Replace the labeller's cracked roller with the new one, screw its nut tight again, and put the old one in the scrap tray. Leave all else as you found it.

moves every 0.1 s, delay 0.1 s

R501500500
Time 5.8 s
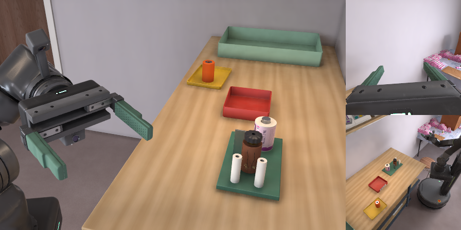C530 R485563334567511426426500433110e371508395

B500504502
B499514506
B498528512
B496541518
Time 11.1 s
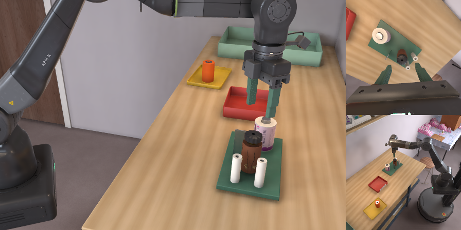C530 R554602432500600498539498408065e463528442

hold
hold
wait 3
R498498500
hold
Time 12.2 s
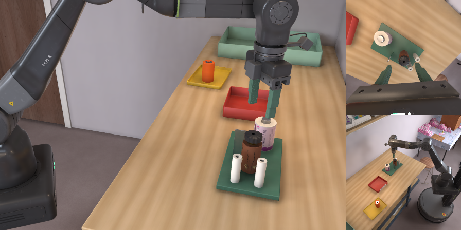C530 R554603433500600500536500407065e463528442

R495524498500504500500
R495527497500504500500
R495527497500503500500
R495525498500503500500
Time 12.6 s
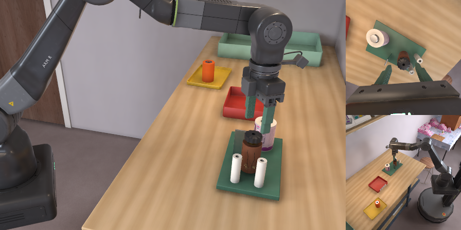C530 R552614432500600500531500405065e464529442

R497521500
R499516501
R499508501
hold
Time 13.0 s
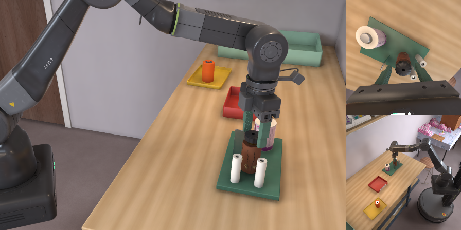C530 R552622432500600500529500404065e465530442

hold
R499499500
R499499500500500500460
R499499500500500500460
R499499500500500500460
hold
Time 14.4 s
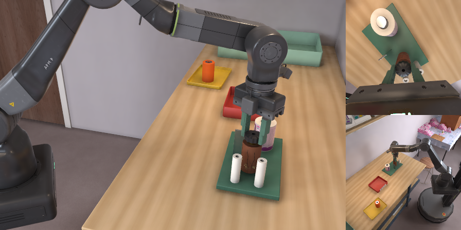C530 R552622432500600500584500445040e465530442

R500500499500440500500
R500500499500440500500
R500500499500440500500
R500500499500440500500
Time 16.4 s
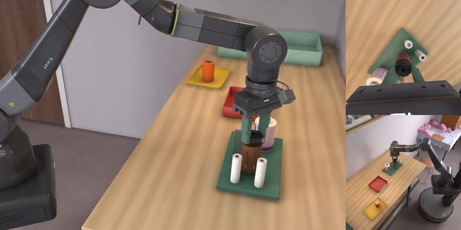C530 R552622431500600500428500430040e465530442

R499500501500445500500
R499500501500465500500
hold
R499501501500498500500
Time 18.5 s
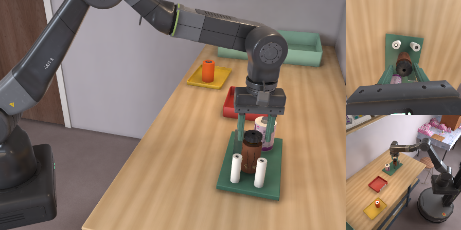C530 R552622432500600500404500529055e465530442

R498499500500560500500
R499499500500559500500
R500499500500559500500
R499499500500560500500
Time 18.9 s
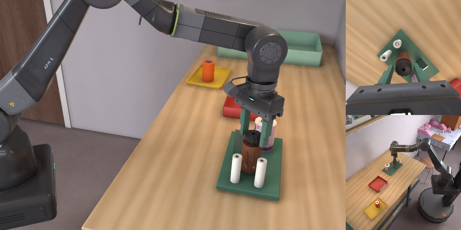C530 R552622432500600500452500588055e465530442

R499499500500560500500
R499499501500560500500
R499499501500560500500
R499499500500560500500
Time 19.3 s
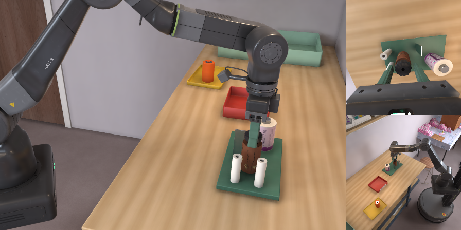C530 R552622432500600500549500587055e466530442

R499499500500560499500
R499500500500559500500
R498499501500559500500
R499499500500560500500
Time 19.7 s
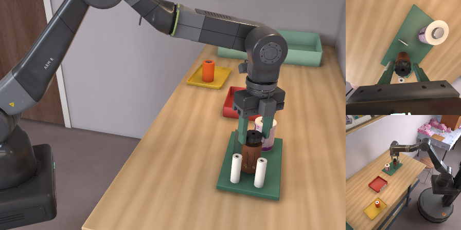C530 R552622432500600500599500516055e465530442

R499499500500560500500
R499499500500560500500
R499499501499560500500
R499499501499560500500
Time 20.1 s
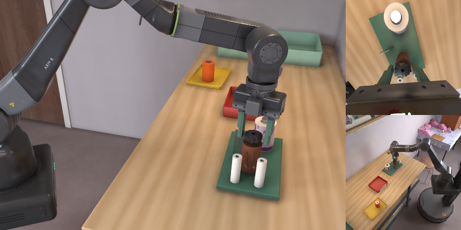C530 R552622432500600500574500433055e465530442

R499500500500555500500
R499499500500535499500
hold
R499499501500502500500
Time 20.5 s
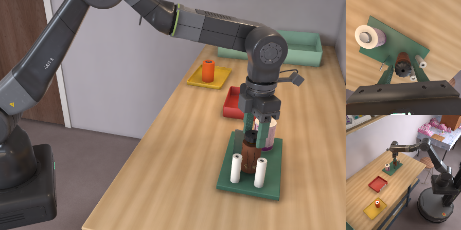C530 R552622432500600500529500404055e465530442

hold
R499499500
R498499500500499500460
R499499500500499500460
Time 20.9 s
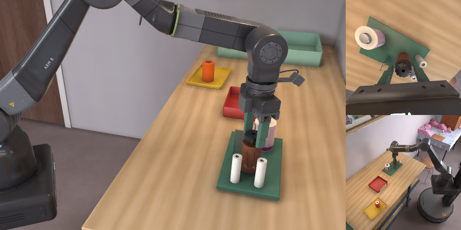C530 R552622432500600500529500404055e465530442

R499499500500500500460
hold
R499499500500500500460
hold
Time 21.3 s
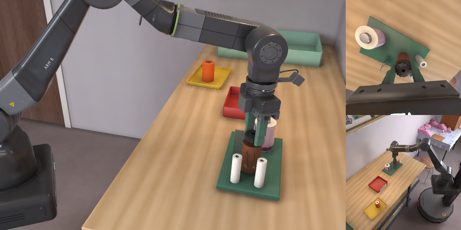C530 R552622432500600500530500404040e466530442

R499499500500496499500
R499499500500475499500
R499499500500453500500
R499499500500442500500
R499499500500440499500
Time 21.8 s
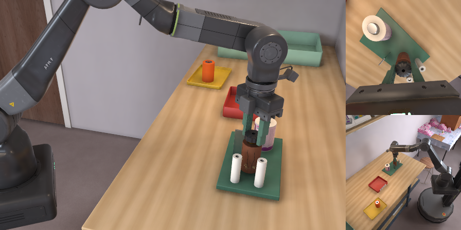C530 R552622432500600500570500428040e465530442

R499499499500440500500
R500499499500440500500
R500499499500440499500
R500499499500441500500
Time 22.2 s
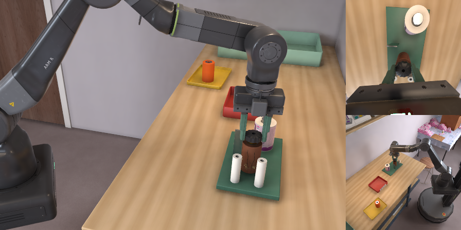C530 R551622432500600500599500510040e465530442

R501499499500441500500
R501499499500440500500
R501499499500440500500
R501499499500440500500
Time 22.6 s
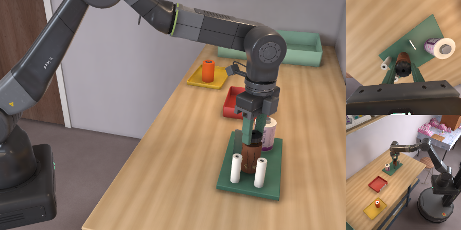C530 R551622432500600500555500584040e465530442

R502499500500440500500
R502499500500440500500
R502499500500440499500
R502499500501440499500
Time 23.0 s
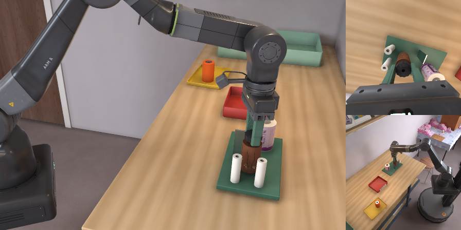C530 R551622431499600499469500595040e465530442

R502499501501440500500
R501499501501440500500
R501499501501440500500
R501499501501440500500
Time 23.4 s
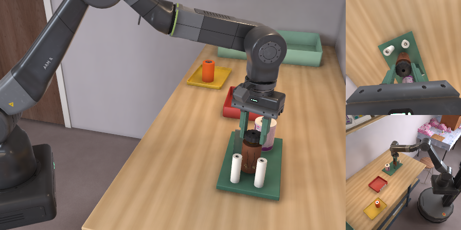C530 R551622431500600499406500535040e465530442

R501499502501440500500
R500499502501440500500
R500499502500440500500
R500499502500440500500
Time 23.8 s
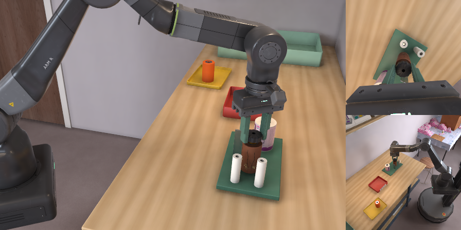C530 R552622431500600500409500458040e465530442

R499499501500440501500
R499499501500444501500
R499499501500465500500
hold
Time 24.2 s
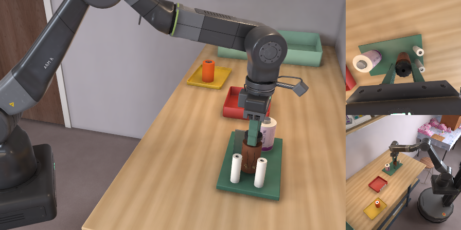C530 R552622432500600500480500402040e465530442

hold
R499499501500500500500
R499499501500500500515
hold
hold
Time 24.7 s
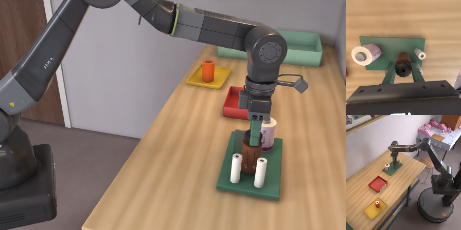C530 R552622432500600500484500401040e465530442

hold
R499499500500504500500
R499499500500525500500
R499499500500547500500
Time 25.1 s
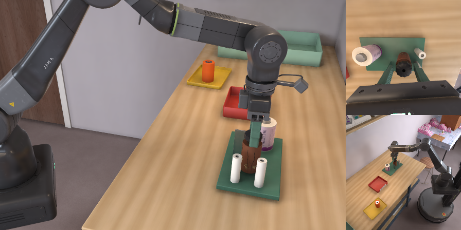C530 R552622432500600500469500405055e465530442

R499499500500557500500
R499499500500559500500
R498499500500560500500
R498499500500560500500
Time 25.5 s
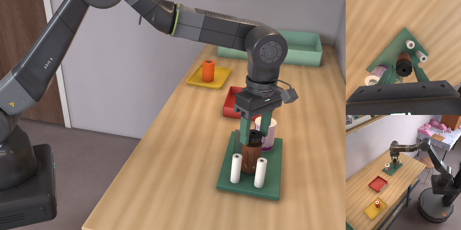C530 R552622432500600500412500452055e465530442

R499499500500560500500
R499499500500560500500
R499499501500560500500
R499499501500560500500
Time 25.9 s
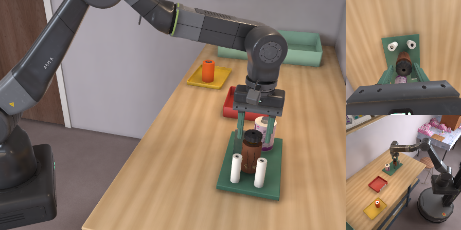C530 R552622431500600500408500539055e465530442

R499499500500560500500
R499500500500560500500
R499499500500559500500
R499499501500559500500
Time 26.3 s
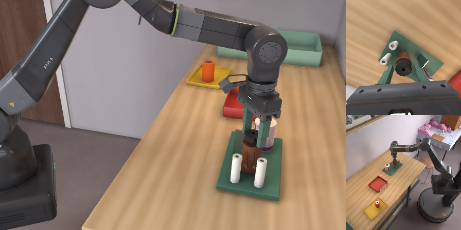C530 R552622432500600500473500596055e465530442

R499499500500560500500
R499499500500560500500
R499499500500560500500
R499499501500560500500
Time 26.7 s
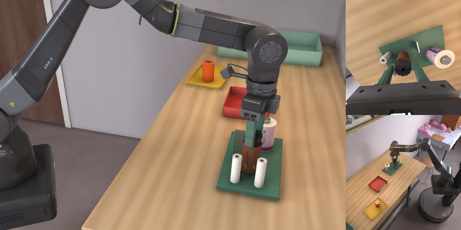C530 R552622432500600500567500574055e465530442

R499499501500560500500
R499499500500560499500
R499499500500560499500
R499499500500559500500
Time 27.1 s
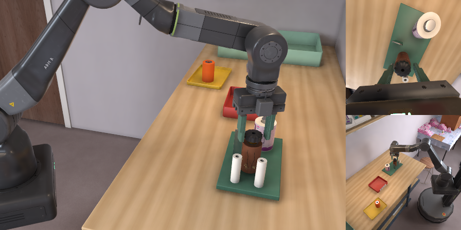C530 R552622432500600500600500493055e465530442

R499499500500559500500
R499500500500560500500
R499499500500560500500
R499499501500556500500
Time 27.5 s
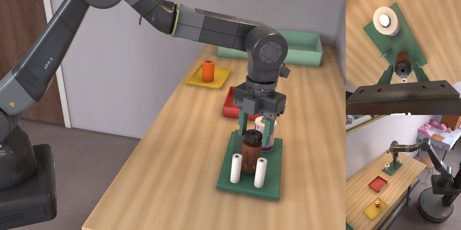C530 R552622432500600500566500425055e465530442

R499499501500535500500
hold
hold
hold
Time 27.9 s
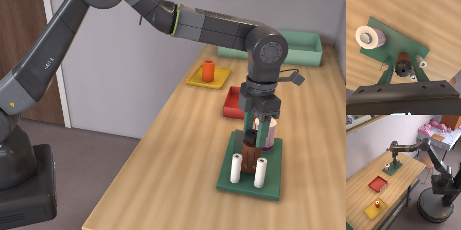C530 R552622432500600500530500405055e466530442

R499499500500500499460
R499499500500500499460
R498499500500500500460
hold
R499499500500500500460
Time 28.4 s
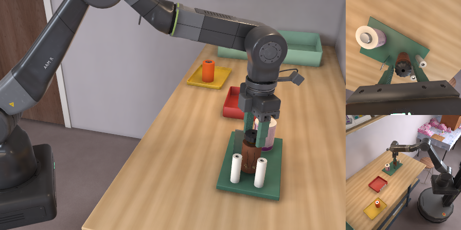C530 R552622432500600500530500405041e465530442

R499499500499500500490
R499499500499487500490
R499499500500463500490
R499499500500446500500
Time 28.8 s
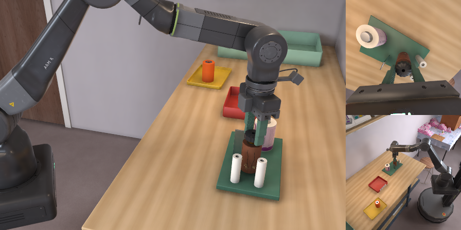C530 R552622432500600500544500410041e465530442

R499499500500441500500
R500499500500440500500
R500499499500440500500
R500499499500440500500
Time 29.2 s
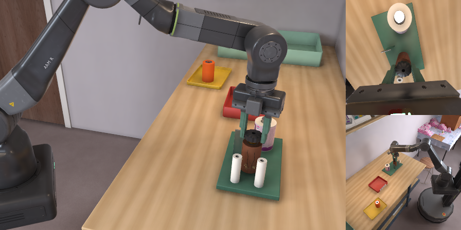C530 R551622432500600500597500477041e465530442

R500499499500440500500
R500499499500440500500
R501499499500441500500
R501499499500441500500
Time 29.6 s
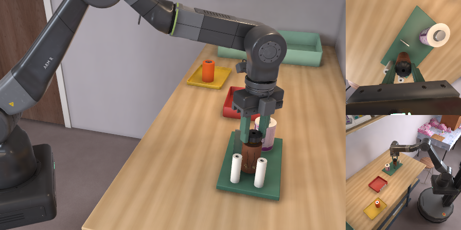C530 R551621432500600500585500552041e465530442

R501499500500440500500
R501499500500440499500
R501499500500440499500
R501499500500440499500
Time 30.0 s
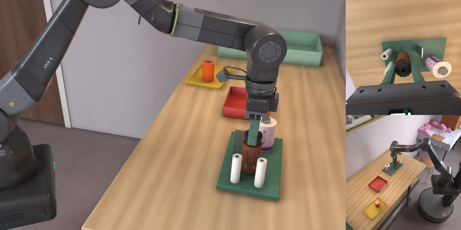C530 R551621432500600500513500599041e465530442

R501499500500440499500
R501499500500440500500
R501499501500440500500
R501499501500440500500
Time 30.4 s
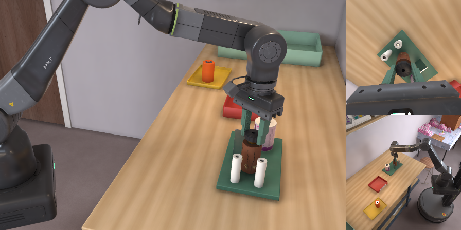C530 R551621431500600499423500564041e465530442

R501499501501440500500
R501499501501440500500
R500499501500440500500
R500499501500440500500
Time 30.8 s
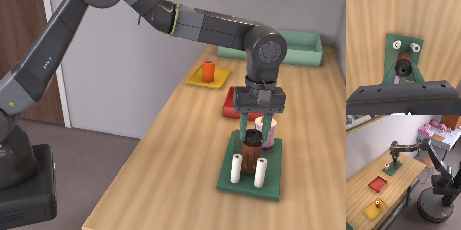C530 R551621431500600500400500491041e465530442

R500499501500440500500
R500499501500440500500
R500499501500440500500
R499499501500454500500
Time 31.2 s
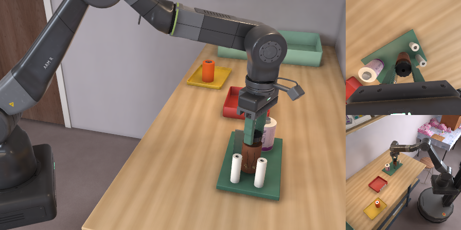C530 R552621431500600500455500411041e465530442

R499499501500478500500
R499499501500494500500
hold
hold
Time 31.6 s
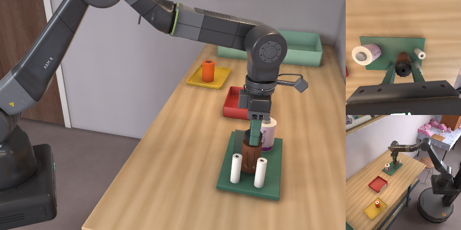C530 R552621432500600500484500401041e465530442

R499499500500500500514
hold
hold
hold
R499499501500513500500
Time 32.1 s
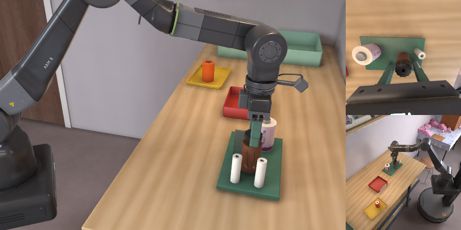C530 R552621432500600500485500401055e465530442

R499499501500537500500
R499499500500554500500
R499499500500559500500
R499499500500560500500
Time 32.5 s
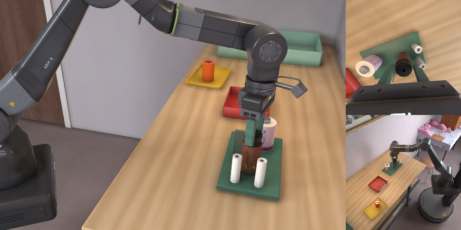C530 R552621432500600500433500426055e465530442

R499499500500560500500
R499499500500560500500
R499499501500560500500
R499499501500560500500
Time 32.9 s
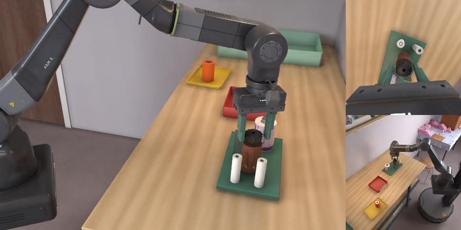C530 R552621431500600500400500495055e465530442

R499499500500560500500
R499499500500560500500
R499499500500559500500
R499500500500559500500
